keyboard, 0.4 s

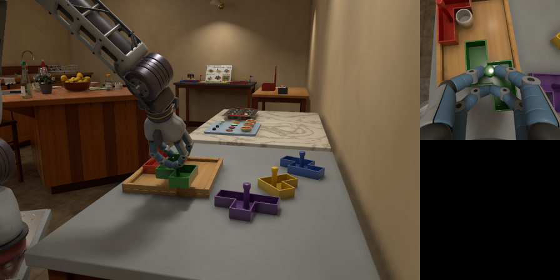R -90 254 847, 14 85 51, 97 0 -26, 12, tips 19 -14 146, 18 14 146, -18 5 143, -18 -5 143. Camera 360, 0 23 97, 100 0 0

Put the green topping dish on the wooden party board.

> d27 w83 q1 x12
